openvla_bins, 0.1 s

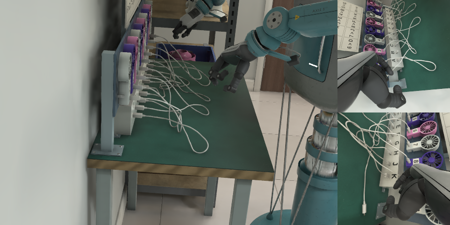R 39 -297 1942, -46 63 63, -63 26 -73, 11, tips 18 28 106, 17 66 108, 6 44 74. L 121 -57 1195, -49 87 10, 48 36 -80, 18, tips 17 -24 106, 17 -70 108, 7 -44 75. Base. Camera 605, 6 -92 -39

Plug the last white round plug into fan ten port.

126 130 137 127 140 133 30 128 128 128 128 128 128 128 128 128 128 128 128 128 128 128 47 128 128 128 128 128 128 128 128 128 128 128 128
